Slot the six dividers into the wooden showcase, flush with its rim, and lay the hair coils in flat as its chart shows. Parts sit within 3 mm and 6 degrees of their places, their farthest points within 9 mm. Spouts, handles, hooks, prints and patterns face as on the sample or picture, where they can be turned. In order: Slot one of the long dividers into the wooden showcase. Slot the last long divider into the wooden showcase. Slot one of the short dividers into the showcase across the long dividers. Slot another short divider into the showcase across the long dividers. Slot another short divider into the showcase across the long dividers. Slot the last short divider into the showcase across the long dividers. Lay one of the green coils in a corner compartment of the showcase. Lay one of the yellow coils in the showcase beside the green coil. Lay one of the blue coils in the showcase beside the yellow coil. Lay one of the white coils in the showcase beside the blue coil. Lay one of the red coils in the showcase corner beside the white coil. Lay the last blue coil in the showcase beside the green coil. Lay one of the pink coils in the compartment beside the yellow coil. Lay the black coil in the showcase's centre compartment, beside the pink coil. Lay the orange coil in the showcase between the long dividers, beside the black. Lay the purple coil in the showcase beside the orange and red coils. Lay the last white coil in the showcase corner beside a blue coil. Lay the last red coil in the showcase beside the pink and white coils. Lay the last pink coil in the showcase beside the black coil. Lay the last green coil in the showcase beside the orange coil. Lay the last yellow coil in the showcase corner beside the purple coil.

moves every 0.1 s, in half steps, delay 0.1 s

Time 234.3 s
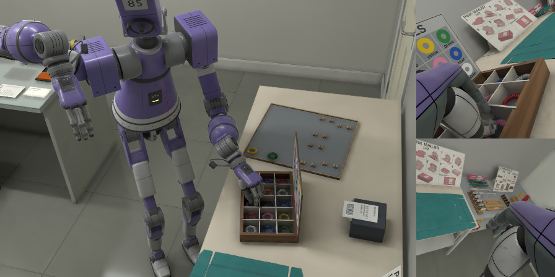C540 R399709522500600500543500410096t515488623i521606624m504606625r487607622e334684591 L519840564519593467439537570004t515467624i516440625m506456573r490460566e487809672

L534444543518502509500
L545468565521502512500
L550490580522502514500i499499500
L553496590522500514500
L549498592520500513500e555458567
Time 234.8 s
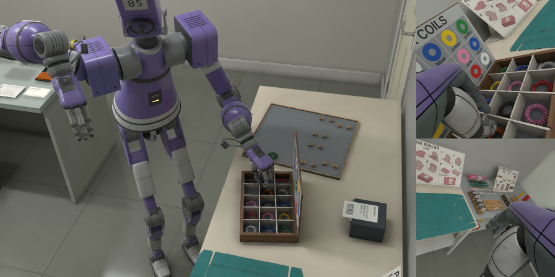C540 R399709522500600500543500410096t515488623i521606624m504606625r487607622e334684591 L529831579510598483438519576004t515467624i516439625m506456574r490460566e500805678

L543500593516500510500
L540500596516502510500
L535500594516502510500
L532498598514500506500
L526500599
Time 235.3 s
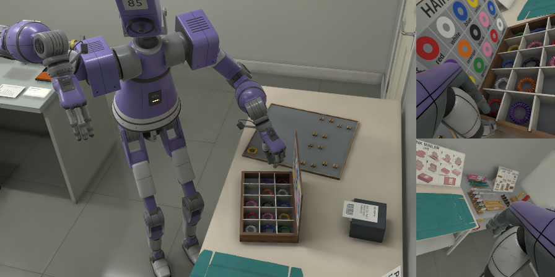C540 R399709522500600500543500410096t515488623i521606624m504606625r487607622e334684591 L540831605501600498437502578005t515467624i515439625m506456574r490460566e512792697

L521506599503500501500
L516518597
L510532580
L506546553
L504544527
